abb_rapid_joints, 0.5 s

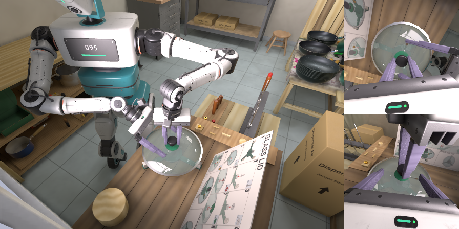R joints 68 -8 -98 91 -151 40 -131, 365 319 81, 27 79 -55, 95 -32 0, 128. L joints 72 74 -72 121 86 -93 48, 372 331 98, 0 0 -100, 3 -100 0, 40. Torso joints 344. Base. Camera 834 355 716, -70 -4 -71, -5 100 0
T_ROB_R: MoveAbsJ [68.0,-7.5,-97.7,90.8,-151.3,40.4,-130.6], vmax, fine, tool0;
T_ROB_R: g_MoveTo 128.0;
T_ROB_L: MoveAbsJ [71.7,73.9,-71.9,121.0,85.9,-93.1,47.8], vmax, fine, tool0;
T_ROB_L: g_MoveTo 40.2;
Set_torso [344.4];
Set_base [0.0,0.0,0.0];

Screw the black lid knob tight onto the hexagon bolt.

T_ROB_R: MoveAbsJ [68.0,-8.0,-98.5,89.7,-150.3,40.6,-131.0], vmax, fine, tool0;
T_ROB_L: MoveAbsJ [72.1,74.0,-72.6,121.1,86.1,-92.9,-15.5], vmax, fine, tool0;
T_ROB_L: g_MoveTo 34.5;
